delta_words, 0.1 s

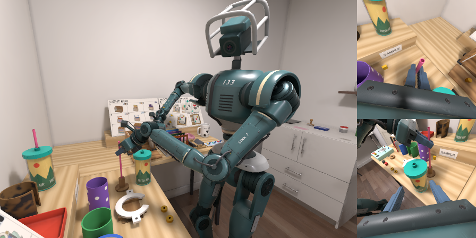R -147 337 871, -19 53 -83, -97 1 23, 66. L -266 331 712, -73 63 28, 36 -1 93, 7. Base. Camera 517, 0 23 97, 100 -2 0

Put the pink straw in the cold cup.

L up 5 tipaway 0 B500500500
